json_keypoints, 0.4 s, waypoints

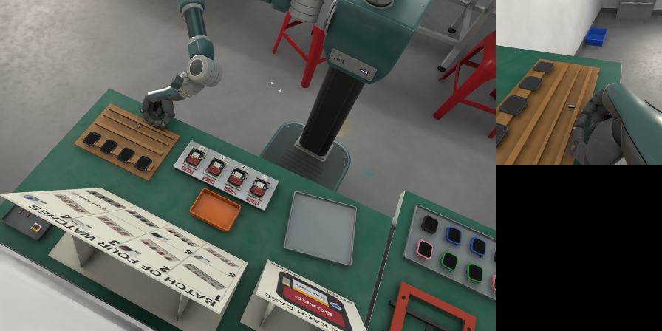R 511 -376 3, 59 10 -80, 10 -99 -5, 0, tips 18 37 106, 19 53 108, 6 43 69, -10 41 61, -22 40 55. Base. Camera 892 92 827, -45 -19 -87, -53 85 9
{"arm": {"points": [440.0, -388.5, 98.4, 510.2, -366.3, 3.1, 512.2, -386.2, 2.1], "thumb": [17.5, 37.5, 106.4], "index": [19.0, 52.8, 107.8], "middle": [6.1, 43.3, 68.8], "ring": [-10.1, 41.0, 61.1], "little": [-21.6, 40.2, 55.3]}, "base": [0.0, 0.0, 0.000]}

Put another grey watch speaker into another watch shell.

{"arm": {"points": [451.7, -367.1, 127.2, 511.4, -347.9, 24.4, 512.9, -367.9, 23.5], "thumb": [17.7, 40.1, 105.2], "index": [19.1, 51.2, 106.1], "middle": [6.0, 43.3, 68.7], "ring": [-10.2, 41.2, 60.8], "little": [-21.2, 40.2, 55.3]}, "base": [-0.2, -0.6, -0.001]}
